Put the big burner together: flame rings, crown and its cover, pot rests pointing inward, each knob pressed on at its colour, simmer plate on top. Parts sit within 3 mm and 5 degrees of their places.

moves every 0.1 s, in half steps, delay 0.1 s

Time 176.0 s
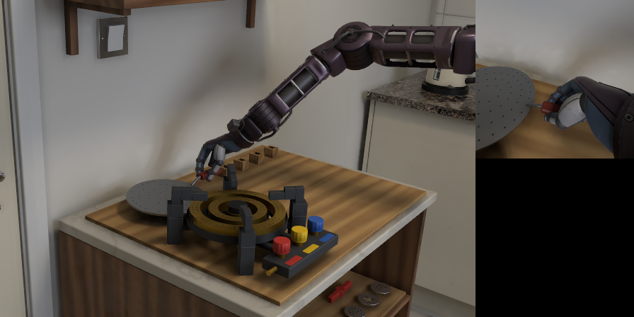C521 R490640598467589468432501573013t512525604i521550605m506550605r492534550l482534545e573563609

R503396500493500505500
R501396498i494476487r500501499l500501499
R503398497
R504416498
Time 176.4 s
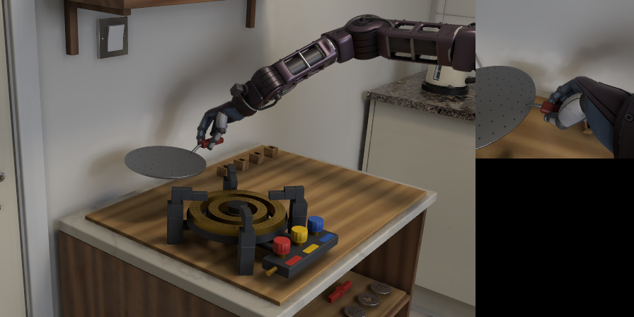C521 R490619598466588466432502573012t513525604i521550605m506549605r492535548l482534543e580559619

R504438498
R503466497
hold
hold
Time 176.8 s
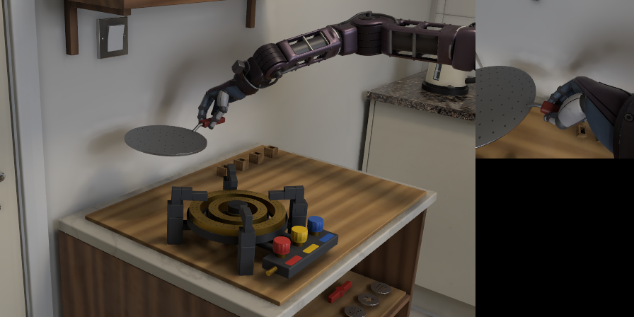C521 R490609598466588466432502573013t513525604i521550605m506549605r492535547l482534543e583558622

hold
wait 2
B503502497
B508506493
B514511489
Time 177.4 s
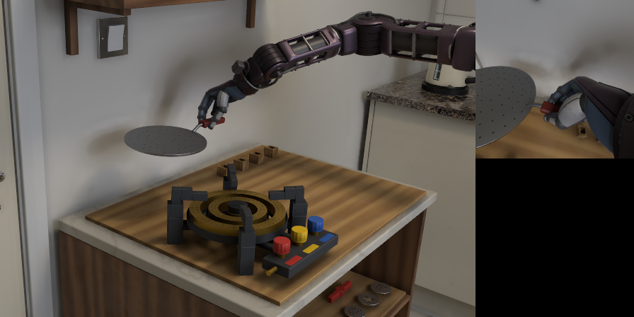C521 R490610598466588466432502573013t513524604i521550605m506549605r492535547l482534543e583558622

B519515485
B524518480
Rt508544471m498480487r500501499l500501500 B529521475
B534525471
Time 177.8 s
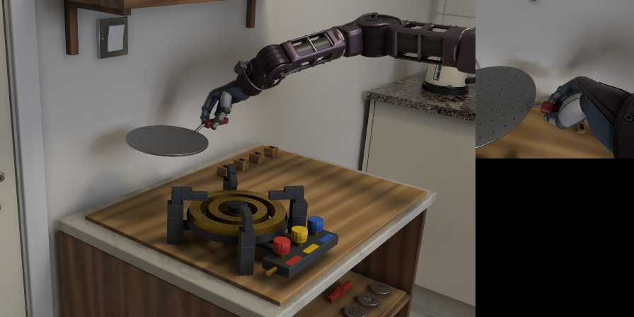C521 R492609597464588468435502576013t513524604i521550605m506549605r492535547l482534543e586558617

B538528468
R501496496497500503500 B542531465
B546533462
B549535459
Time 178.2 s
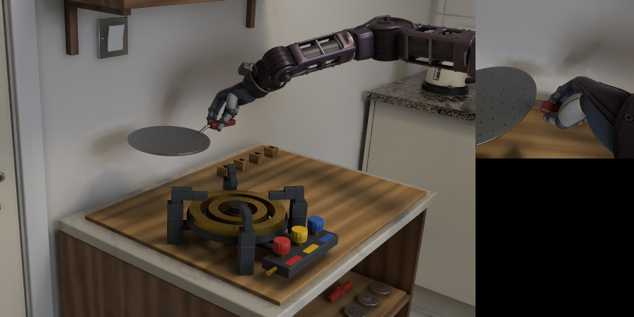C521 R495609595461588471443502582012t514525604i521550605m505549605r491536547l481535543e591558605

R501498496497500503500 B551537458
B554539456
B556540454
B557540452
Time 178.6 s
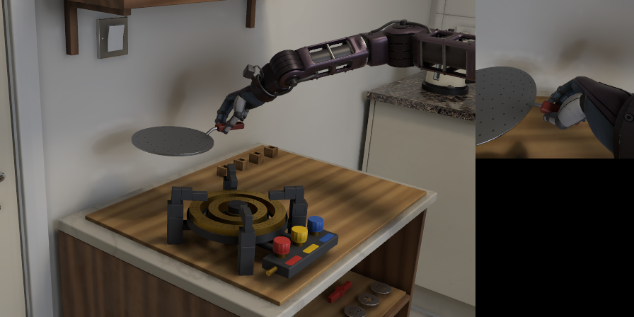C521 R499610592458587475453502588012t514525604i521550605m505549605r491536547l481535543e597558589

B559542451
B560542450
B558541452
B557540453
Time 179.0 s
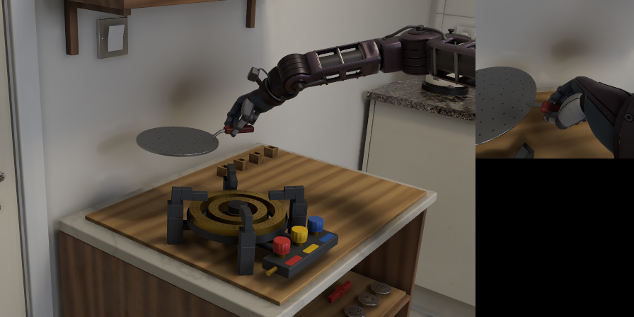C521 R505610586454587483468502595012t514525604i521550605m505549605r491536547l481535543e600558570

Rt506543472i495475487m499481488 B556540454
B555539454
B553538456
B549536459
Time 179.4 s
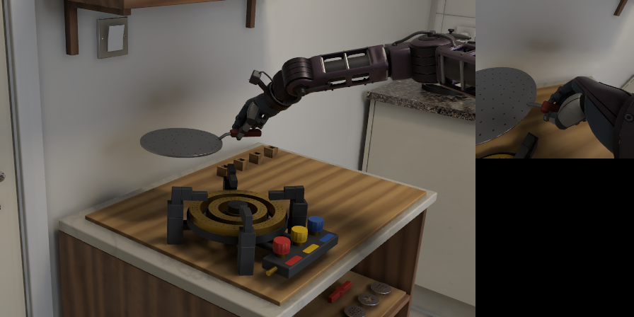C521 R508610582452587488480502598012t514525604i520550606m505549605r491536547l482535543e600558552

B547535461
B543531465
B540528467
B535525470
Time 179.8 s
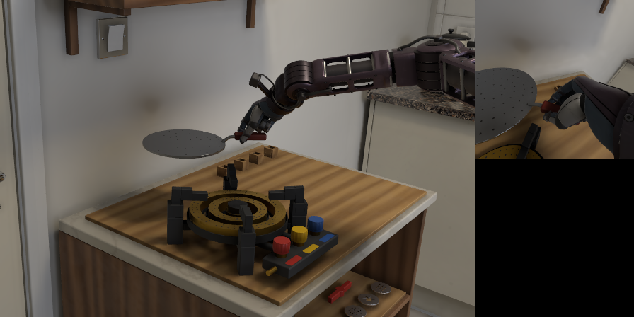C521 R511610576451587495494502600012t514525604i519550606m504549605r492536547l482535543e598558536

B530523474
B525519479
B520515483
B515511487
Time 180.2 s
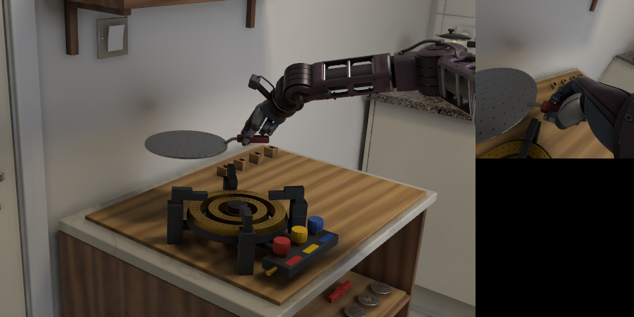C521 R512610573451587499502502600012t514525604i519550606m504549605r492536547l482535543e596558526

B510508491
hold
hold
hold
